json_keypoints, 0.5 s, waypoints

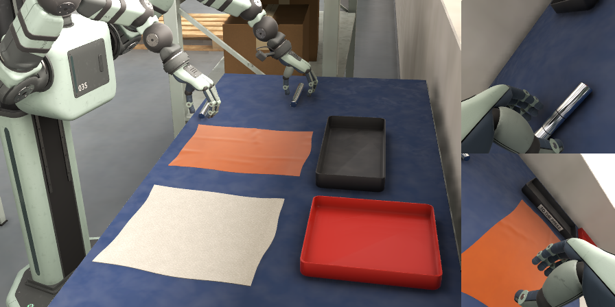R 467 0 79, 1 0 -100, 100 6 1, 42, tips 13 12 104, 18 67 105, 3 67 105, -10 67 102. L 574 357 20, -1 0 -100, -97 -24 1, 48, tips 13 -9 104, 18 -70 105, 4 -70 105, -10 -70 102. Base. Camera 1166 -1152 606, -43 79 -43, 89 46 -4
{"right": {"points": [466.0, -0.4, 199.2, 436.0, -2.3, 78.9, 497.7, 1.6, 79.4], "thumb": [12.6, 12.3, 104.4], "index": [17.6, 66.5, 105.4], "middle": [3.4, 67.1, 105.1], "ring": [-10.4, 66.9, 102.3]}, "left": {"points": [575.4, 357.4, 140.0, 541.3, 349.0, 20.2, 607.7, 365.1, 19.7], "thumb": [12.7, -8.8, 104.5], "index": [17.6, -69.8, 105.4], "middle": [3.5, -69.7, 105.4], "ring": [-10.4, -70.2, 102.2]}, "base": [0.0, 0.0, 0.000]}

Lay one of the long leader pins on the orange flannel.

{"right": {"points": [466.1, -0.4, 199.2, 435.9, -2.3, 78.9, 497.9, 1.7, 79.4], "thumb": [12.7, 12.9, 104.7], "index": [17.6, 67.0, 105.6], "middle": [3.4, 67.5, 105.4], "ring": [-10.4, 66.7, 102.3]}, "left": {"points": [575.1, 357.3, 129.4, 541.2, 348.9, 9.7, 607.4, 365.0, 9.2], "thumb": [12.8, -8.7, 104.4], "index": [17.6, -69.2, 105.2], "middle": [3.5, -69.5, 105.4], "ring": [-10.5, -70.0, 102.1]}}
